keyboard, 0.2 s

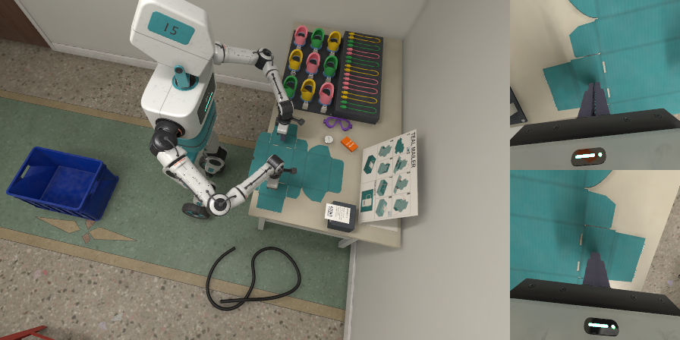R 125 1351 525, 6 100 -2, -21 -1 -98, 0. L 183 1341 805, 6 100 -2, -27 0 -96, 3. Base. Camera 2159, 2 91 42, 100 -2 0

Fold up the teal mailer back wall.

R> d3 r18 s5 i2 e1 l1 L> a15 r10 s20 k1 e12 z15
